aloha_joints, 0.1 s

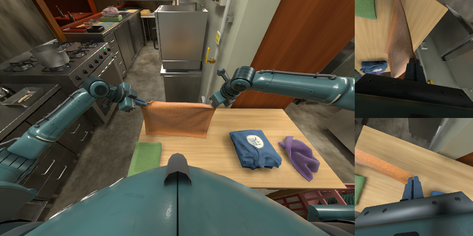R joints 90 48 -99 106 67 -62 -149, 537 -179 1042, 44 13 -89, 52 -84 14, 2. L joints 41 45 -38 105 67 -66 -43, 535 163 1045, 44 -51 -74, 90 25 37, 3. Torso joints 502. Base. Head 0 49. Camera 107 0 1427, 66 0 -75, 0 -100 0
[0.709, 0.783, -0.667, 1.835, 1.165, -1.160, -0.744, 0.03, 1.570, 0.839, -1.730, 1.848, 1.172, -1.079, -2.595, 0.02, 0.502, 0.000, 0.000, 0.000, 0.001, 0.851]

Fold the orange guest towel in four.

[0.701, 0.750, -0.689, 1.785, 1.093, -1.109, -0.755, 0.01, 1.531, 0.811, -1.743, 1.799, 1.090, -1.031, -2.573, 0.00, 0.502, 0.000, 0.000, 0.000, 0.002, 0.851]
